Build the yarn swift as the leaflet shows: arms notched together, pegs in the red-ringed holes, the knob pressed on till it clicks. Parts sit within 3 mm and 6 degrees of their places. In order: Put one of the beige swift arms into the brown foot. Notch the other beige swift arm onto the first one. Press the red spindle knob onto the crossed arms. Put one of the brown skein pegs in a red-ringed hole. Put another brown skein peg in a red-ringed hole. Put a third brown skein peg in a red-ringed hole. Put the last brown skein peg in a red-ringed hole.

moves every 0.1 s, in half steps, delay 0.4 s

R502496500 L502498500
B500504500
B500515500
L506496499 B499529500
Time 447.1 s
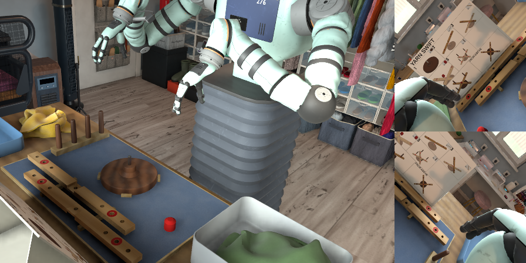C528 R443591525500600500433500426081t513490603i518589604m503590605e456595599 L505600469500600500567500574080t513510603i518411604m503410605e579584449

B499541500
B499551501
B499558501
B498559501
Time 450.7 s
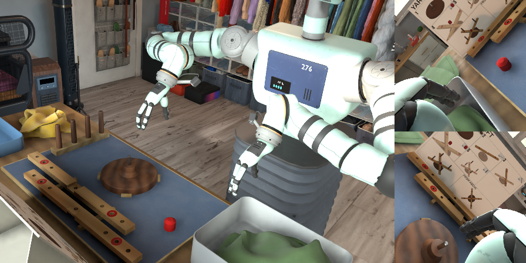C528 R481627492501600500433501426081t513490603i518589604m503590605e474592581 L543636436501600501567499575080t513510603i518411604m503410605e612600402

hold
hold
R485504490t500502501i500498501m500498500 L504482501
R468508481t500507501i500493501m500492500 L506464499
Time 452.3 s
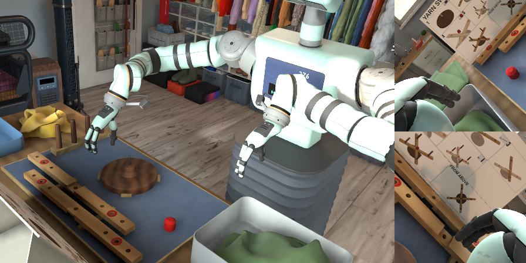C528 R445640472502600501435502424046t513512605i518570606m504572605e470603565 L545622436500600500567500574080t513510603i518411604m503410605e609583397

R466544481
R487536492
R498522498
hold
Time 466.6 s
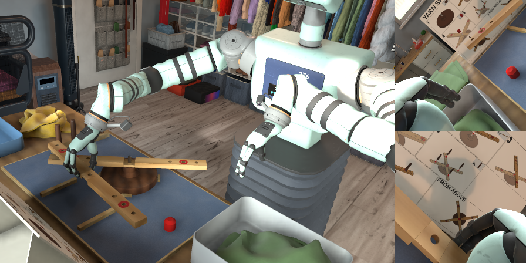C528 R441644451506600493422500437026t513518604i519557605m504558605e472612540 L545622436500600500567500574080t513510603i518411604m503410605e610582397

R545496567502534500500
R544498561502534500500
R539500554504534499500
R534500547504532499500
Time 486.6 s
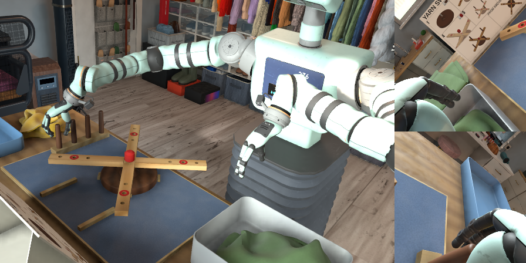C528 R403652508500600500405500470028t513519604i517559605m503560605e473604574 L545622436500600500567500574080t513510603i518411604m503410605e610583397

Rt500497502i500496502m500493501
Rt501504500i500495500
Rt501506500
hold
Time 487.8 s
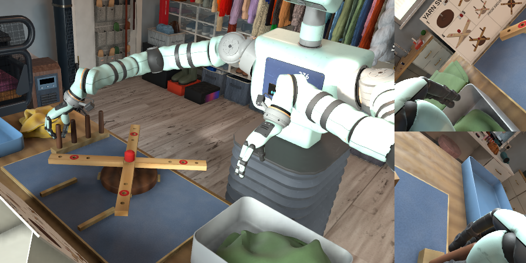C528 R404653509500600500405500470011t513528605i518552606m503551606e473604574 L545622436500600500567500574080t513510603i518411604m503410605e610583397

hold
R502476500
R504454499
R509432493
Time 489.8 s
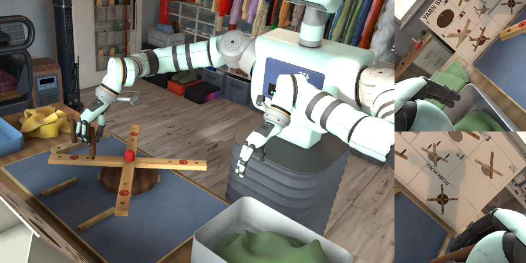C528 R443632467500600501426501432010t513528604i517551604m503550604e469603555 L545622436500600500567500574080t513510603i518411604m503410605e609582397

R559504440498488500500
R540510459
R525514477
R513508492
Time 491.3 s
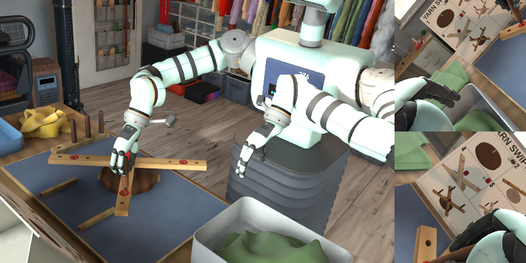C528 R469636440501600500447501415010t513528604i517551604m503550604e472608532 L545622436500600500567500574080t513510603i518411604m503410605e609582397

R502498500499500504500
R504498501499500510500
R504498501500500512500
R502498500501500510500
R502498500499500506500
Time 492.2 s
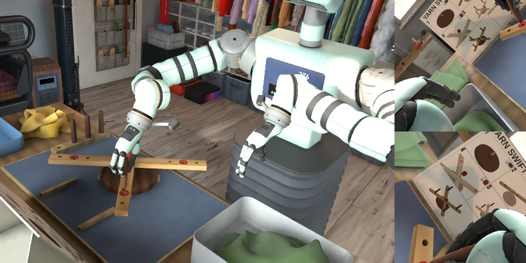C528 R468636440493600500447496415010t513528604i517551604m503550604e472609532 L545622436500600500567500574080t513510603i518411604m503410605e609582397

R502496500501500492500
R500496502503500490500
R500496502503500492500
hold
R502496502500500498500
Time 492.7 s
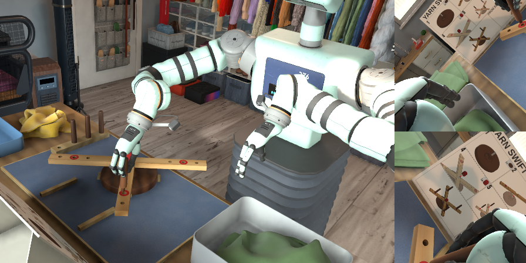C528 R468636440494600500447497415010t513528604i517551604m503550604e473609532 L545622436500600500567500574080t513510603i518411604m503410605e609582397

hold
hold
R498500500
R494502499
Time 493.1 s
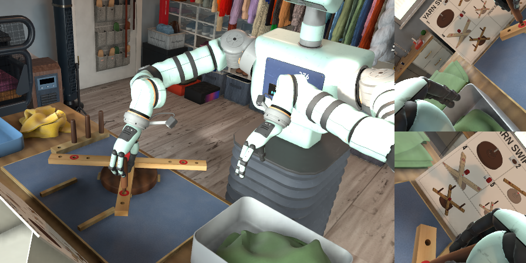C528 R468636440499600502447501415010t513528604i517551604m503550604e472608532 L545622436500600500567500574080t513510603i518411604m503410605e609582397

R496502499
R500502500
R502504500
R504506503
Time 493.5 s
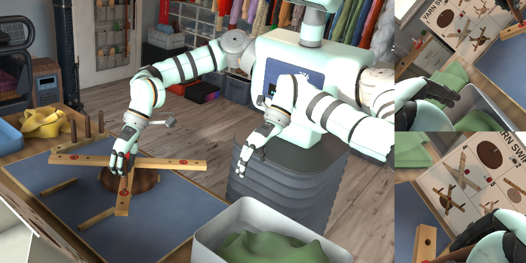C528 R468636440500600502447502415010t513528604i517551604m503550604e472608532 L545622436500600500567500574080t513510603i518411604m503410605e609582397

R504504503
hold
hold
hold
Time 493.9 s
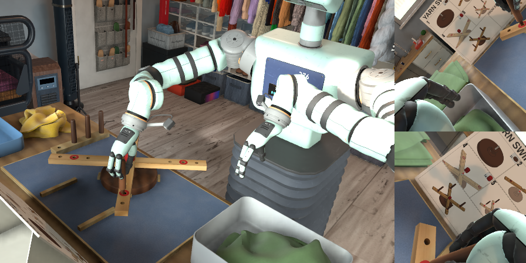C528 R467638440500600502447502415010t513528604i517551604m503550604e473609532 L545622436500600500567500574080t513510603i518411604m503410605e609582397

R502486500
R502478500
R502484502
R502492502
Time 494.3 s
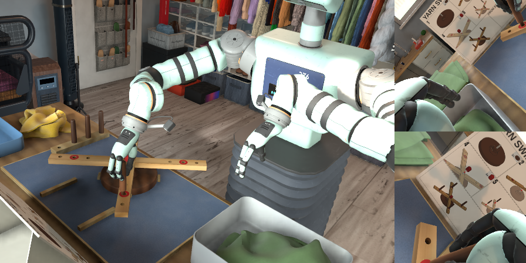C528 R467639440500600502447502415010t513528604i517551604m503550604e473609532 L545622436500600500567500574080t513510603i518411604m503410605e609582397

hold
hold
R506498503
R508500503
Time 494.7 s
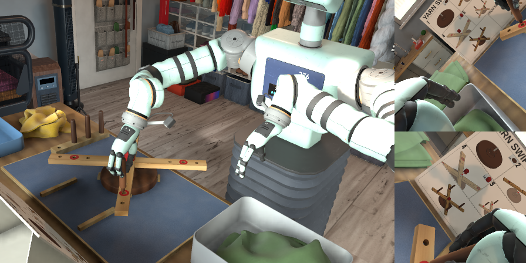C528 R467636440500600502447502415010t513528604i517551604m503550604e472608531 L545622436500600500567500574080t513510603i518411604m503410605e609582397

R506502503
R504504501
R504506501
R504506503
R502504502
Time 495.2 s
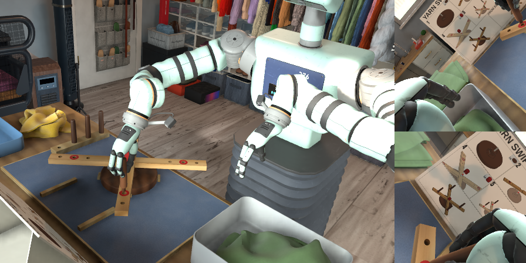C528 R468636440500600502447502415010t513528604i517551604m503550604e472608532 L545622436500600500567500574080t513510603i518411604m503410605e609582397

hold
R502496500
hold
hold
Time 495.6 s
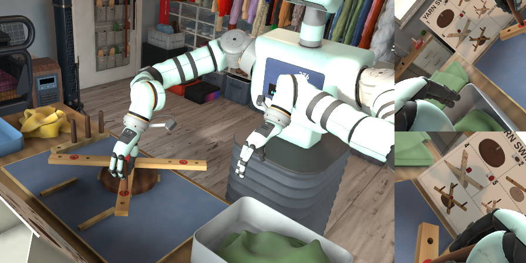C528 R468638440500600502447502415010t513528604i517551604m503550604e473609532 L545622436500600500567500574080t513510603i518411604m503410605e609582397

hold
R504502501500500502500
R504508501501500504500
R504510501
R502508500
R502504502
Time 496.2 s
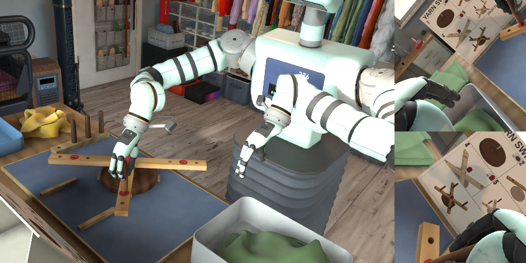C528 R468639440500600502447502415010t513528604i517551604m503550604e473609532 L545622436500600500567500574080t513510603i518411604m503410605e609582397

hold
hold
hold
Rt499500500i500500501m500500501
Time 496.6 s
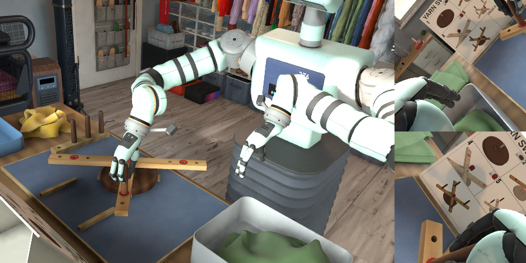C528 R468641440498600503447501415010t513528604i517551604m503550604e473611532 L545622436500600500567500574080t513510603i518411604m503410605e609582397

R502496500t501500500i500499500m500499500
Rt500499500i500501500m500501500
Rt500499500i500501499m500501499
Rt500498500i500503500m500503500
Rt500497500i500503500m500503500
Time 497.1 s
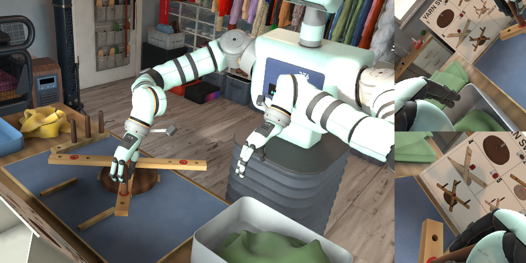C528 R468641440498600503447501415010t513528604i517551604m503550604e473611532 L545622436500600500567500574080t513510603i518411604m503410605e609582397

R502496502t500491500i500509500m500510500
Rt500490500i500510500m500511500
Rm501509500
R502482500i500505501m501505501
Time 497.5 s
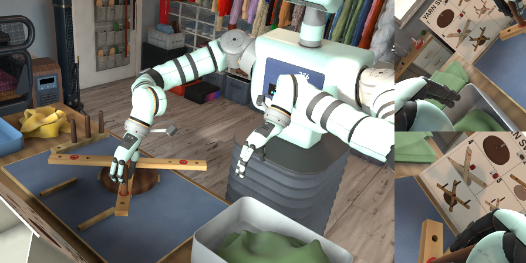C528 R468641440498600503447501415014t513526604i517552604m502552604e473611532 L545622436500600500567500574080t513510603i518411604m503410605e609582397

R502460500
R499434506
R494414511
R479416533500498500500
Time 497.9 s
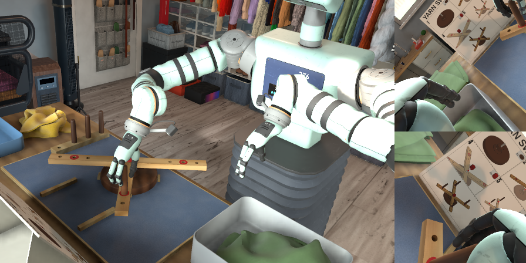C528 R468641440498600503447501415033t513517604i517562605m503562605e473611532 L545622436500600500567500574080t513510603i518411604m503410605e609582397

R463434561500496500500
R448460581500488498500e485486575
R441484591500480498500
R440502593500478498500
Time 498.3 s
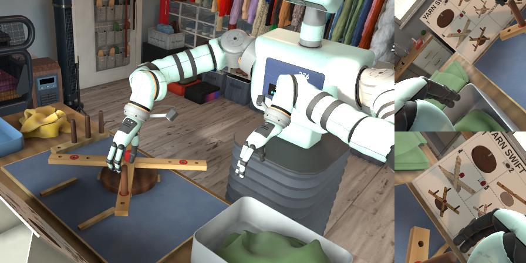C528 R468629441498600502447501415037t513515604i517564606m503564606e471604531 L545622436500600500567500574080t513510603i518411604m503410605e609582397

R441512591500480498500
R441516591500482500500
R443520589500484500500e516508571
R443522589500484498500e518510559
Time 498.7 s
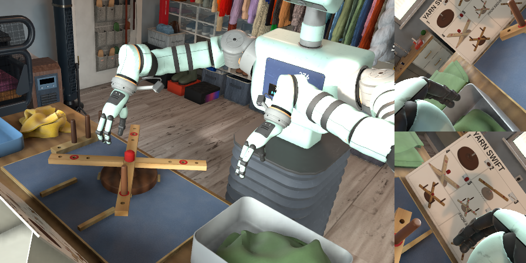C528 R457620457498600502455501411037t513515604i517564606m503564606e467600547 L545622436500600500567500574080t513510603i518411604m503410605e609583396

R443522589500484500500e517506553
R443522589502482500500e514506542
R443522589502482500500
R443522589500480500500
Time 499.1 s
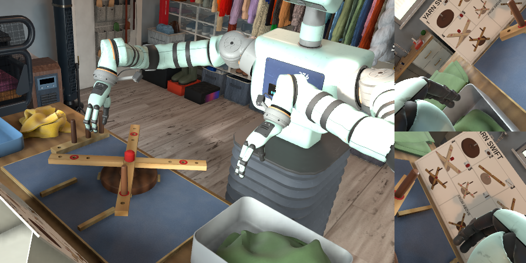C528 R443624476499600501468500405037t513515604i517564606m503564606e469600566 L545622436500600500567500574080t513510603i518411604m503410605e610583397

R443524587500478500500
R446526583502480500500
R450526580502486500500
R461526563
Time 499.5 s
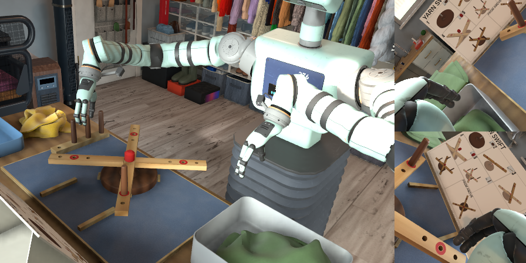C528 R430629495499600500481500402037t513515604i517564606m503564606e473601577 L545622436500600500567500574080t513510603i518411604m503410605e609583396

R474524541502498500500
R489516521
R499504508
hold
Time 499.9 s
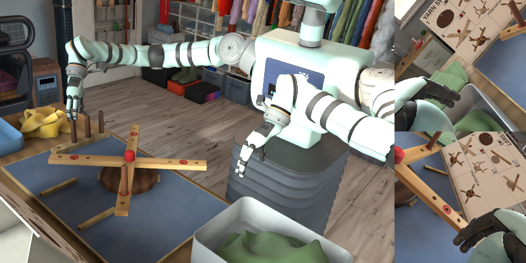C528 R417635514500600499495499400037t513515604i517564606m503564606e474603579 L545622436500600500567500574080t513510603i518411604m503410605e610583396

hold
hold
hold
R504496499
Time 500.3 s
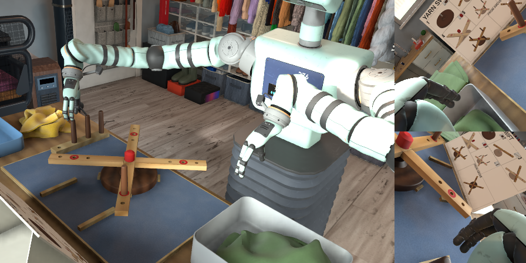C528 R412639520500600499496499400037t513515604i517564606m503564606e474604578 L545622436500600500567500574080t513510603i518411604m503410605e610583396

hold
R504494499
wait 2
R502522500t500501501i501498500m500498500
R500546500t500505501i501495500m500495500
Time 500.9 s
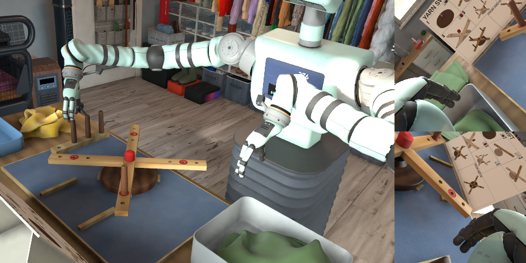C528 R413639520500600500496500400037t513515604i517564606m503564606e474604578 L545622436500600500567500574080t513510603i518411604m503410605e610583396

R502552500t500505500i500494500m500494500
R502548500t500505499i500496499m500498499
R504534501t501516496i499490497m500494498
R504518501t500504499i500497499m500498499
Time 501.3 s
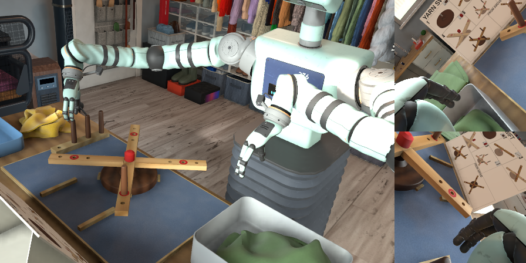C528 R413641519500600500496500400036t513515604i517564606m503564606e474605577 L545622436500600500567500574080t513510603i518411604m503410605e610583396

Rt501510498i500493499m500496500
Rt499493502i500504502m500501501
hold
Rt499492502i500505501
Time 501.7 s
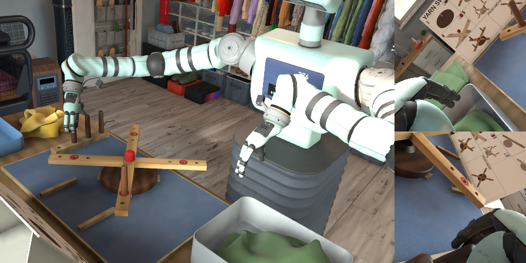C528 R412652519500600500496500400023t513522604i518557605m503559605e475610575 L545622436500600500567500574080t513510603i518411604m503410605e610583396

Rt501504500i500495500m500493500
Rt501507500
hold
hold
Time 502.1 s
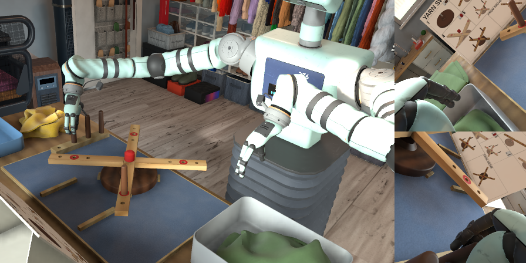C528 R412653519500600500496500400020t513524604i517556605m503557605e476610575 L545622436500600500567500574080t513510603i518411604m503410605e610583396

Rt500503500m500498500
Rt500504499i500498500m500497500
Rt500506499m500496500
Rt500507498i501497499m500495499
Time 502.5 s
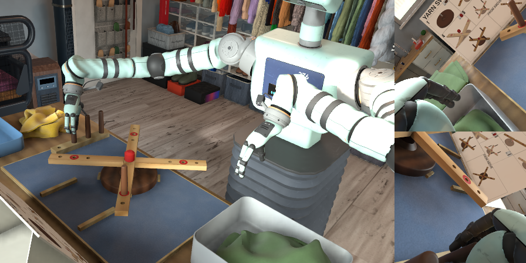C528 R412653519500600500496500400012t513527605i517552605m503551605e476610575 L545622436500600500567500574080t513510603i518411604m503410605e610583396

Rt500507498
Rt499508497i501496498m501495497
hold
hold
hold
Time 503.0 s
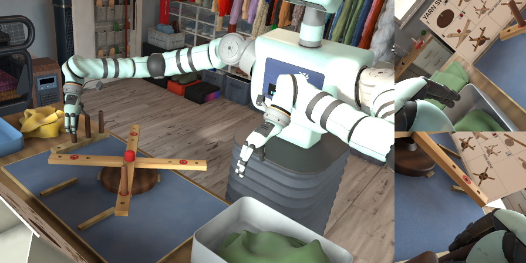C528 R412653519500600500496500400010t514528605i518551606m503550606e476610575 L545622436500600500567500574080t513510603i518411604m503410605e610583396

R504476501
R504452499
R513430496
R528420490
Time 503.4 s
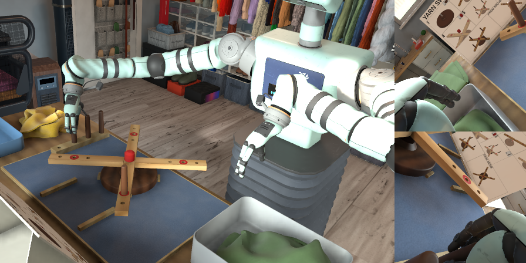C528 R412653519500600500496500400009t513528604i519550605m504550605e476610575 L545622436500600500567500574080t513510603i518411604m503410605e610583396

R558434478500496500500
R586458466500492500500
R601474460500490500500
R605482458500486498500e515502524
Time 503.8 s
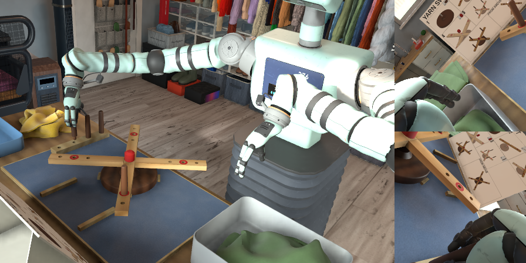C528 R413645519500600500496500400009t513528604i519550605m504550605e475606578 L545622436500600500567500574080t513510603i518411604m503410605e610583396

R605488458498486498500
R603492458498486498500
R603492458498486498500
R605492456498488498500
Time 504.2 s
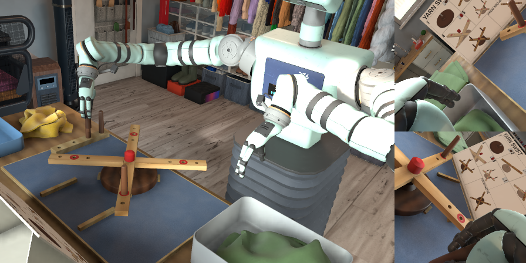C528 R429635513499600501501501400009t513528604i519550605m504550605e478602587 L545622436500600500567500574080t513510603i518411604m503410605e610583396

R605494456500488498500
R605494458500488498500e492508483
R605494458498488498500e491516477
R605494456498486498500e486516470
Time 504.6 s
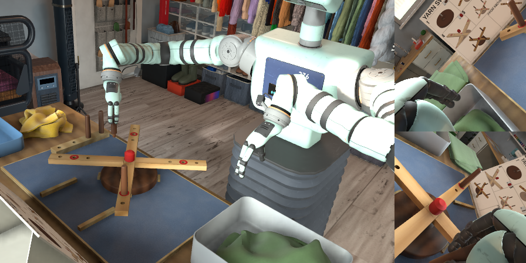C528 R452633504499600501511501401009t513528604i519550605m504550605e480602590 L545622436500600500567500574080t513510603i518411604m503410605e610583397

R605496456498484500500e482516457
R603498458498484500500e481520447
R597500459498488498500e484528443
R586504464
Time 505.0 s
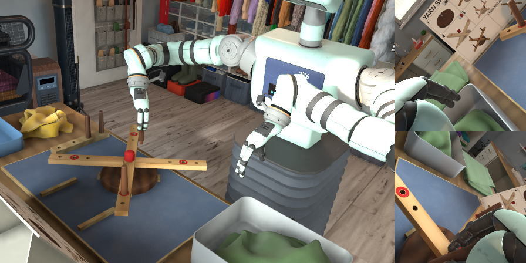C528 R474633495499600501519501402009t513528604i519550605m504550605e479603587 L545622436500600500567500574080t513510603i518411604m503410605e610583397

R564510475500496500500
R540514486
R519508493
R506500499498500498500
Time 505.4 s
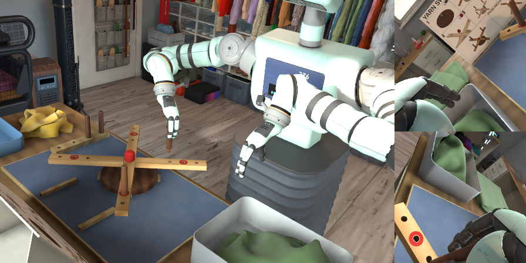C528 R496633486499600501529501404009t513528604i519550605m504550605e475607577 L545622436500600500567500574080t513510603i518411604m503410605e609583397

hold
hold
hold
hold
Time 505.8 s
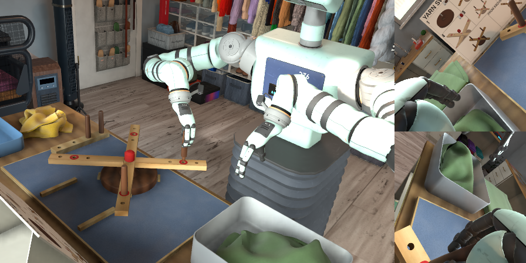C528 R505636482499600501531501405009t513528604i519550605m504550605e474611570 L545622436500600500567500574080t513510603i518411604m503410605e609583397

R502498500
hold
R502498502
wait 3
R502502500
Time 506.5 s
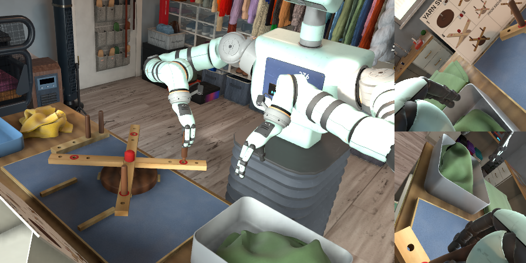C528 R505636483500600500531500405009t513528604i519550605m504550605e474611571 L545622436500600500567500574080t513510603i518411604m503410605e610583397

R500506500
R500508500
R502510500
hold
hold
